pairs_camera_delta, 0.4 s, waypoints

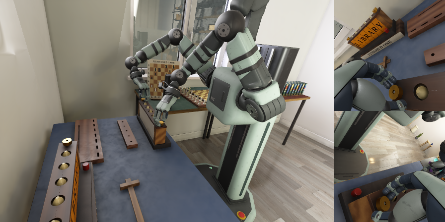R -131 -69 934, -10 91 41, 73 34 -59, 31, tips 13 17 105, 19 61 105, 5 61 105, -9 34 55. L -25 45 707, -10 91 41, 49 -31 81, 31, tips 13 -17 104, 20 -61 105, 5 -61 105, -9 -34 56. Base. Camera 463, 10 -91 -41

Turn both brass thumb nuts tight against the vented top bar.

R: position x=+0 y=+0 z=+1 rotation rx=-0.1 ry=+0.8 rz=+0.3 grip=-14 thumb thumb_x=+0 thumb_y=+7 thumb_z=+0 index index_x=+0 index_y=-9 index_z=+0 middle middle_x=+0 middle_y=-7 middle_z=+0 ring ring_x=+0 ring_y=+0 ring_z=+0 | L: position x=-1 y=+0 z=-1 rotation rx=-0.2 ry=+1.1 rz=+0.3 grip=-15 thumb thumb_x=+0 thumb_y=-9 thumb_z=+0 index index_x=+0 index_y=+7 index_z=+0 middle middle_x=+0 middle_y=+7 middle_z=+0 ring ring_x=+0 ring_y=+0 ring_z=+0 | base forward=+0 left=+0 turn_left=+0.0
